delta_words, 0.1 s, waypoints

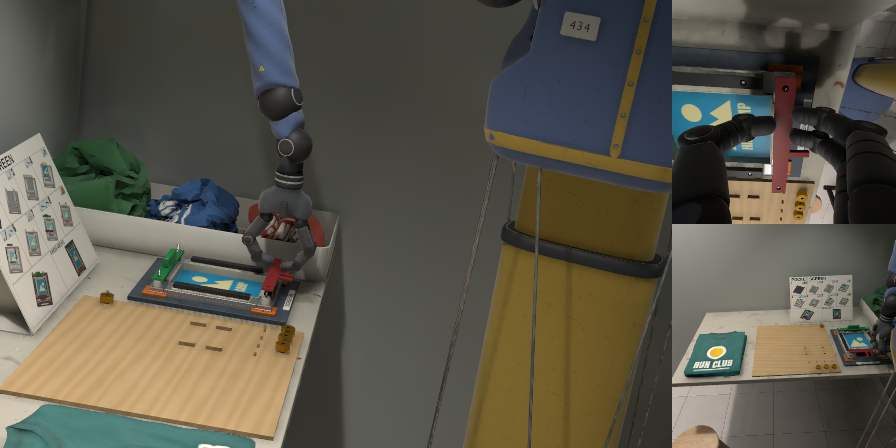R -16 738 2134, 0 100 -1, 100 0 -8, 16, tips 0 -21 159, 15 18 161, -15 18 161. Camera 803, 4 28 96, 99 -15 0

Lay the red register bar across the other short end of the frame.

R down 3 tipnear 1 close 15t500507496i500493497m500492495
